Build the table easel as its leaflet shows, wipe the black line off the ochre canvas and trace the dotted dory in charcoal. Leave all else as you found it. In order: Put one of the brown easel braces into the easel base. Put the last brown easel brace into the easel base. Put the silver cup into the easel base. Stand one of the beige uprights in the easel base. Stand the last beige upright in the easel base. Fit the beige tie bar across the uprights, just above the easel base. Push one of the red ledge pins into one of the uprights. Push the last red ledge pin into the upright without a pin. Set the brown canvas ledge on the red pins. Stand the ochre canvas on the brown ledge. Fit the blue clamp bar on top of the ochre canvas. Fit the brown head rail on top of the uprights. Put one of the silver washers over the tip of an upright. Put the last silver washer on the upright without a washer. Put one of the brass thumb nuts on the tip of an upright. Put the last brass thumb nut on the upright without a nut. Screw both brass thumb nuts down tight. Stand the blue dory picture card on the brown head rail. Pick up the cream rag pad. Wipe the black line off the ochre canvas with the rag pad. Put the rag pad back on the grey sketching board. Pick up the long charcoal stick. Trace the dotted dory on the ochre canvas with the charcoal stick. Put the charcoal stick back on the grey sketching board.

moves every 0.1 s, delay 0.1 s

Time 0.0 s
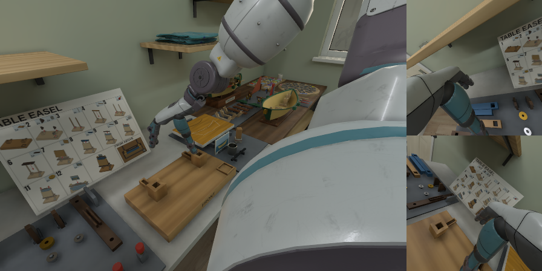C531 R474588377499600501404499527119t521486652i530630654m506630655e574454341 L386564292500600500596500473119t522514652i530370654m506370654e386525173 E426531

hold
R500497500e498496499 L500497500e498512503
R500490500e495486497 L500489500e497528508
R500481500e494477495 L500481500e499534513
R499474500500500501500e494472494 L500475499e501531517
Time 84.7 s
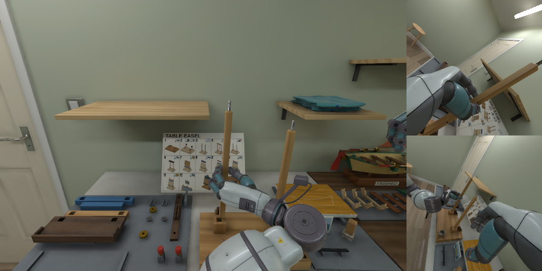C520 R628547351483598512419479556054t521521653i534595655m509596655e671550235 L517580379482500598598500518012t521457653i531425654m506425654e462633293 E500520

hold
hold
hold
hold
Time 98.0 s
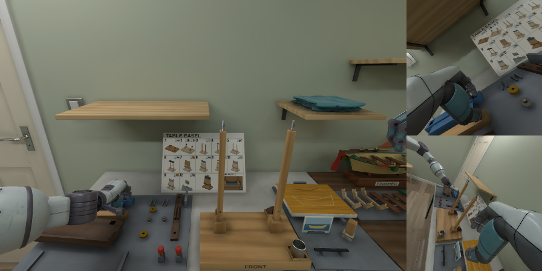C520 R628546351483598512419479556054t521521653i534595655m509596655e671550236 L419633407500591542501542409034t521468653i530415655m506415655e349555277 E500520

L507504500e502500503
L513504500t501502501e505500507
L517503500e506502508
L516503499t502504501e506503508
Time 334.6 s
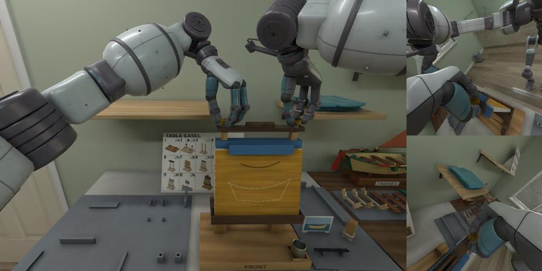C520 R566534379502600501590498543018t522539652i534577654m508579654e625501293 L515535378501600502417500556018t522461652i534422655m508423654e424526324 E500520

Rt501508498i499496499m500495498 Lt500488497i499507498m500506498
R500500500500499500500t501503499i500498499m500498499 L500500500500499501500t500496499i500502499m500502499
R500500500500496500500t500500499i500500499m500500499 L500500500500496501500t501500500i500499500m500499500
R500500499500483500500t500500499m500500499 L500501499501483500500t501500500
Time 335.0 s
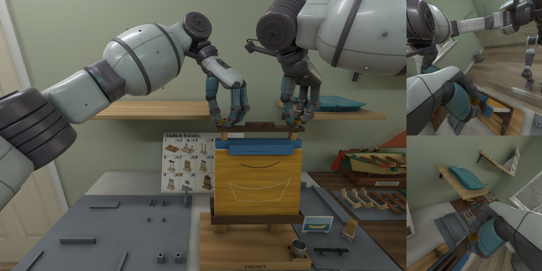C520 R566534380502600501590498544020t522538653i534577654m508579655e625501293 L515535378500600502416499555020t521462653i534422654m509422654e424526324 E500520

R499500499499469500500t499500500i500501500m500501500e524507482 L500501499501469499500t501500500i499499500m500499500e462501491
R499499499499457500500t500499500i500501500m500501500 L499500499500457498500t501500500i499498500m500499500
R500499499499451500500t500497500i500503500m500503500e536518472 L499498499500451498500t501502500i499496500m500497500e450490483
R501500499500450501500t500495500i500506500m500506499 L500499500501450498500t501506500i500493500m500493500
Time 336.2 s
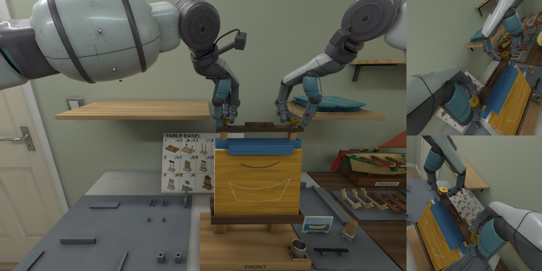C520 R566534380503600501437501577035t522530653i534586655m509586654e648522280 L515535378500600501466501406035t522470653i533414655m509414655e401503310 E500520

R500501502499452501500t500501500i500498500m500499500e482510527 L501501501500452500500i500501500m500501500
R499500502498448500500t500505500i500494500m500496500 L501499501500448500500t500496500i500504500m500505500
R499499501498445500500t500508500i500494500m500493500e465502540 L501499500501445500500t500493500i500508500m500508500e554477505
R499500501498448500500t500505500i500493500m500490500 L501500500501448501500t500490500i500510500m501505500e554477502
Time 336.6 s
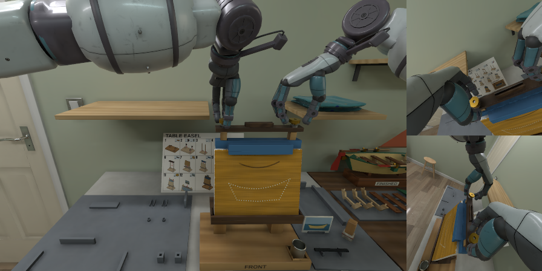C520 R566534380502600501402502517030t522533653i534583655m509584654e638525292 L515535378501600501535500406031t522468653i533416655m509417655e419495312 E500520

R499500501498456500500t500504500i500494500m500495500 L500499500500456501500t500497500i500505500m501505500e549474496
R499500500499472500500t500501500i499498500m499500500 L500499499500472501500i500501500m500501500
R499500499499489499500t499510497i499496498m499498498 Lt502492498i499503499m499505498
R499500499499510499500t500518495i498493497m499494497 L499499499500510501500t503484495i499507497m499509496
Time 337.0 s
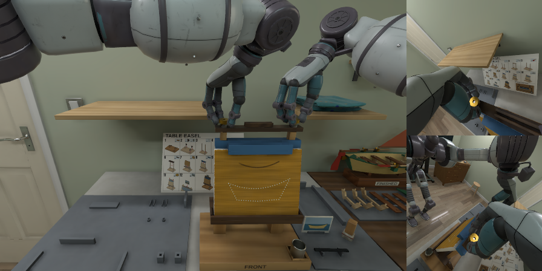C520 R566534380501600501406501466023t523535654i534578655m509579655e628525300 L515535378501600502577501436024t521465653i534421655m509421655e432489311 E500520

R499500500500527499500t500516495e521499481 L499499500500527501500t503480494i499510497m499510496e473501496
R500499499501542500500t500513496i499494498 L499499500500542501500
R500499498501551500500t502515495i499493498m500492497e538496460 L500498498500551501500t501481495i498512497m500510497
R500499499501553501500t502518495i499492498m500491497 L499498499501553501500
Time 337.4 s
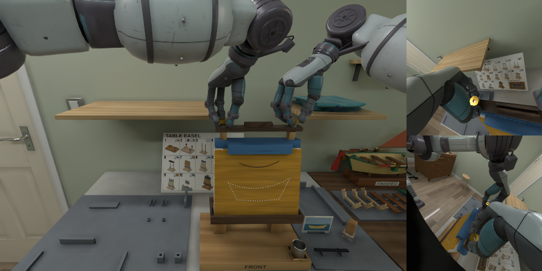C520 R566535380503600500400503508019t521538653i533576654m509580654e639524290 L515536378499600501544501410020t523462653i534421655m508423654e417492310 E500520

R500499499502551501500 L498499500501551500500
R500499500502549501500e521491470 L498499501500549500500
R500500500502548501500 L499499501499548500500
R500500500502547501500 L500499500500548500500
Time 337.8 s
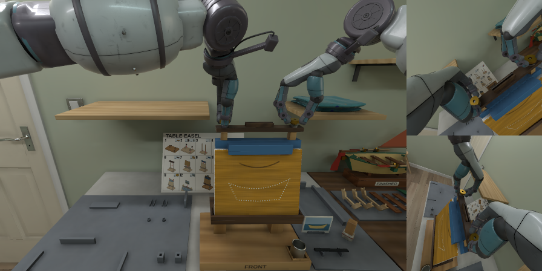C520 R566534380503600499430502572019t521538653i533576654m509580654e648520278 L515535378498600502474501403020t523462653i533421655m509424655e401504310 E500520

R500500500502546501500e502484490 L499500500500547499500
R500500500502546500500 L499500501499546499500
R500500500501545499500 L499500501499545500500
R500500500501545499500 L500500501499545500500e512526513
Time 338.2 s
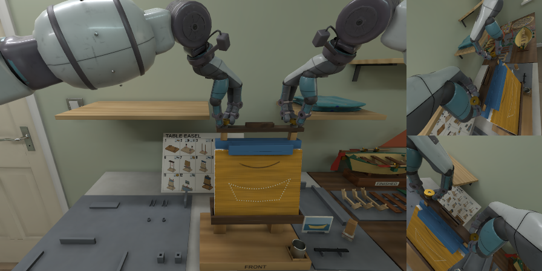C520 R566534380501600500489500599019t521539653i533576654m509580654e646514277 L515535378499600502420501440020t523462653i533421655m509424655e398518314 E500520

R501500501501545499500 L501500501499545500500t499481494e520515513
R501500500501547499500 L500500500499547501500
R501500500501550499500 L501501499500550501500
R501500500501550499500 L501501500500549501500e547509518
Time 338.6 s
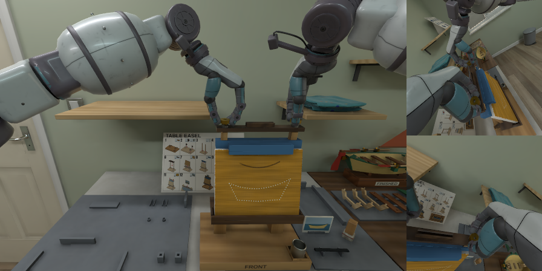C520 R566534380501600501552499586019t522538653i533576654m509580654e636506285 L515535378500600502400500501020t522462653i533421655m509423655e409525320 E500520

R501500500500545499500 L500501500499545502500
R501499499500534499500e471486519 L500501499499534502500
R501500499500518499500 L501501499500518502500
L500500499
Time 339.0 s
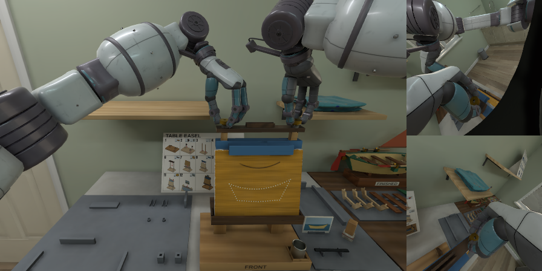C520 R566534379501600501590499544019t522538653i533576654m509579654e625501293 L515535378501600502416500555019t522462653i533421655m509423655e424526324 E500520

L499500499500500501500
hold
hold
R500500499500498500500t501510498i499496499m500494498 Lt500490497i499507498m500505498
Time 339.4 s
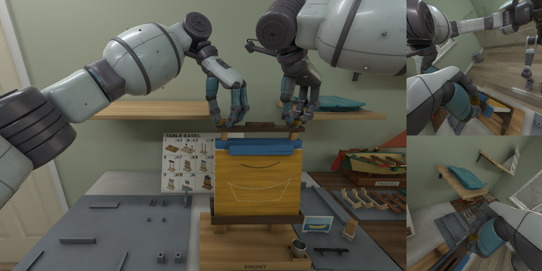C520 R566534380502600501591498542019t522538653i533576654m509579654e625500293 L515535378501600502417500556020t522462653i533421655m509423655e425526324 E500520

R500500499500495500500t500501500i500499500m500499500 L500501499500495501500t500499500i500501500m500501500
R501500499499482500500t500499500i500501500m500501500 L500501499501482500500t500501500i500499500m500499500
R500501499499468500500e525508482 L499501500501468500500e462498490
R500501498499456500500t499500500i500501500m500501500 L499500500500456499500t501500500i500498500m500499500
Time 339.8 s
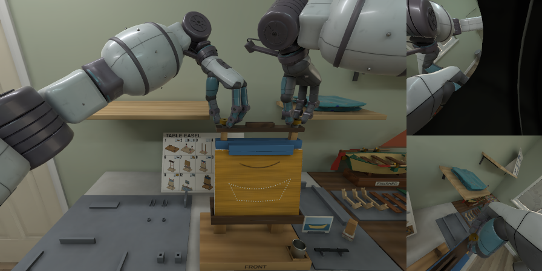C520 R566534380502600500583498556022t523536653i534578655m509580655e629502290 L515535378500600502410499543023t521464653i534420655m509421655e417526322 E500520

R500500498500450500500t499500500m500502500e537519471 L500499500500450499500i500498500e449488482
R501500499500449501500t499496500i500504500m500505500 L500499499501449498500t501504500i500495500m500497499
R500499499500450501500t499493499i499507499m500506500 L500498499502451498500t500506500i500494500m500492499
R500499500500452501500t499495500i499507499m500504500e525523480 L500499500502453497500i500496500m500493500e472472480
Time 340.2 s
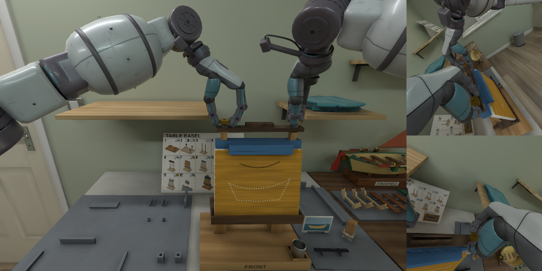C520 R566534380503600500530499595027t522534653i534581655m509584655e643511281 L515535378498600501403499476028t522466653i534417655m509419655e401519316 E500520

R500500500500453501500t500497500i500504500m500501500 L500499500501454497500t500502500m500496500
R500499500500454502500 L500499500501455498500
R501500501500454502500e508519497 L501499499501454498500m500501500e503465488
R501500501500453501500i500499500 L502499500501454498500
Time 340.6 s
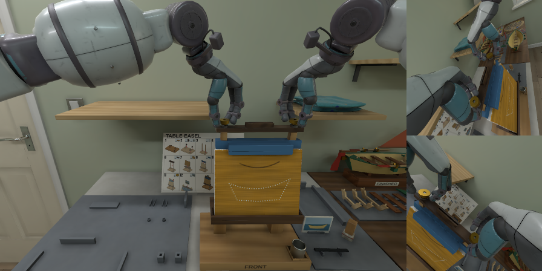C520 R565534379503600500466501594036t521530653i534586655m509586655e648519277 L515535378499600501437500423035t522470653i534414655m509414655e398507310 E500520

R501499501500452501500 L501499500502453499500e521478500
R500500501499452501500 L500500500501452499500
R500499503499451501500t500501500i500499500m500499500e482509526 L501500500501451499500t500499500i500503500m500502500
R499500502499448501500t500504500i500496500m500495500 L501499501501448500500t500495500i500506500m500505500
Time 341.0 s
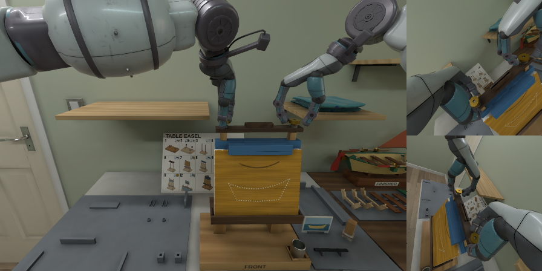C520 R566535379503600500415502553035t521530653i534586655m509586655e644524284 L515535378501600501499501400035t522469653i534414655m509414655e408498310 E500520

R500499501499445501500t500508500i500492500m500492500 L501500500501445500500t500492500i500507500m500506500e556476505
R500500501499448500500t500510500i500495500m500495500 L502499500501448500500t500495500i500507500m500506500
R499500502499455500500t500504500i500495500m500495500e463497534 L501499500501456501500t500496500i500506500m500506500e548483501
R498500502499471500500t499500499i500499499m500498499 L500500500501472501500t500496498i500504498m500503498
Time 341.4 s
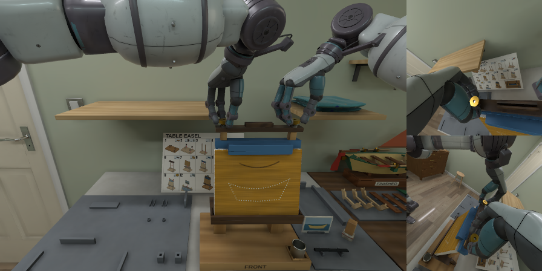C520 R566534379502600501402502483023t522536654i534579655m509580655e630525298 L515535378501600501565500424023t522464653i534421655m509420655e428491312 E500520

Rt500507498i499496499m500494498 Lt501488496i499506497m499506496e514490496
R499500500501510500500t500516495i499493498m499491496 L499499499501509501500t502480493i498509496m499509495e493489492
R500499499501528500500t500520494i499492498m499490496 L500498499501527501500t502481494
R501499498501542500500t501520494i499492497m499489496e534499468 L500498499500542501500t502482495
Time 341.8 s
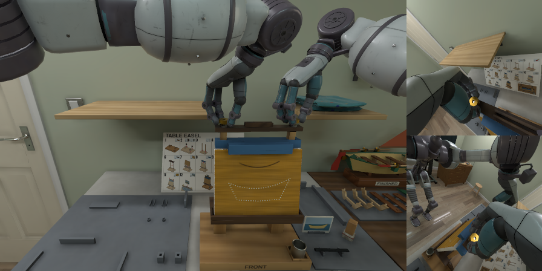C520 R566535380502600500403502476020t522537653i533576654m509579654e632525297 L515536378500600501570501429019t522461652i534423654m508422654e428487310 E500520

R500499499501550500500i499492498 L499498499500551500500
R499499500502553501500 L498498500501553500500
R499499500503551501500e529494464 L498498500501551500500t501483495
R499499500503549501500i499494498 L499498500500549500500
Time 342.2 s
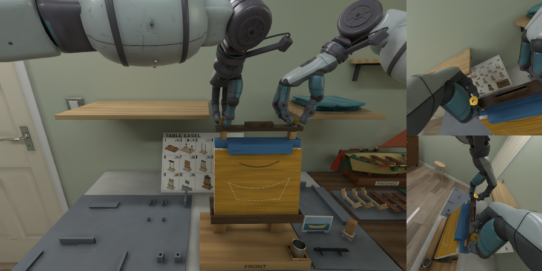C520 R566534380503600499410503544019t522538653i533575654m509579654e645523283 L515535378498600502508502400019t522461652i534422654m508422654e408496309 E500520

R500499499502548501500e515487475 L499498500500548499500
R501499499502547501500 L499499501500547499500
R500499500502546500500e502482489 L499498501500547499500
R500499500502545500500 L499498501500546499500
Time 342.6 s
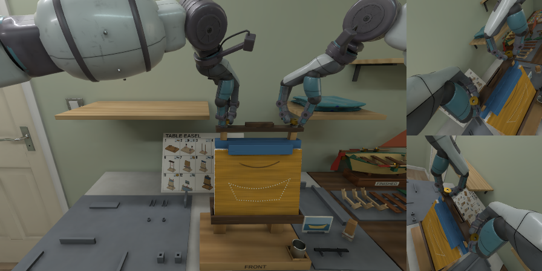C520 R566535379501600499458501591019t522538653i534575654m509579654e648517277 L515536378498600502444501417019t522461652i534422654m508422654e398510311 E500520

R501499500502545499500 L499499501500545499500e501530511
R501499500502545499500i499493498m500488496e483483514 L499499501500545500500
R501499500501546499500 L500499501500546501500e522521516
R501500500501548500500 L500500501499549501500e531517517
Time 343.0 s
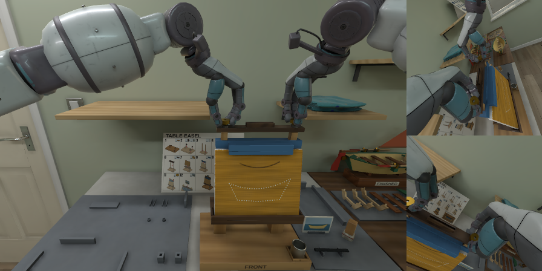C520 R566535380501600501521499598019t522538653i534575654m509579655e642510281 L515536378499600503405500468018t523460652i534422654m508422654e401521316 E500520

R501500500501551499500 L500500500499551501500
R500500500500550499500 L500500500499550501500t499484495i498511497
R500500500500545499500e464482526 L501500500499545501500e551504514
R500499499500532499500 L501500500499533501500
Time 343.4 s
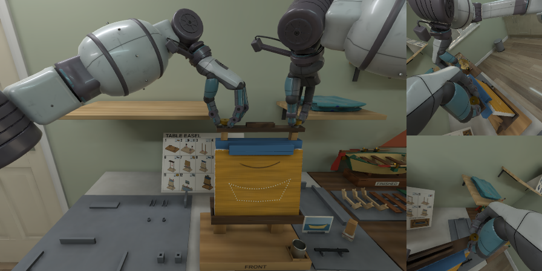C520 R566534380501600501579499561018t523538653i534575654m510579655e629503291 L515535378501600502407500537018t522460652i534422654m508421654e419526323 E500520

R500499498500516499500 L501499499500516501500
Rt500519495i498492498m499487495
R500499498
hold
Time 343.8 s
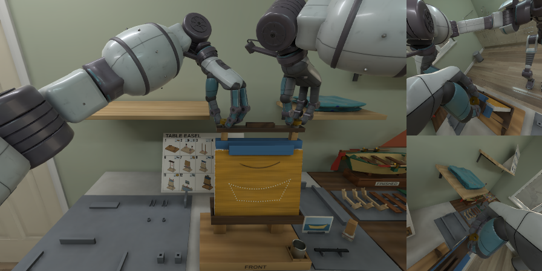C520 R566535380501600501591498542018t522538653i534575654m510579655e625501293 L515535378501600502417499556018t521461652i533423654m508421654e424525324 E500520

hold
hold
L500499499
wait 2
R500500499500498500500t500515496i499494498m499489496 L500499499500499500500t501487496i499508497m500507497
R500500499500495500500t500506498i499498499m500496498 L500499499500496500500t500495499i500503499m500503499
R500500498500482500500t500499500i500501500m500501500e513501489 L500499499500484500500t500501500i500499500m500499500
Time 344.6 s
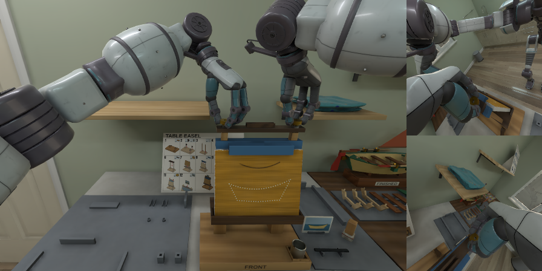C520 R566534380502600501590498543019t522538653i534575654m509579655e625501293 L515535378500600502416499555019t521461652i534423654m508421654e423525324 E500520

R500500498499468500500 L500499500500469500500
R500500498499456500500m500501500 L500499499500457499500i499499500m500499500e453493485
R500501499499450500500t499499500i500500499m500501500e537520472 L500499499501451498500t501500500i500499500m500499500
R500500499500449501500t499498500i500501500m500503500 L500498499501450498500t501502500i500497500m500497500
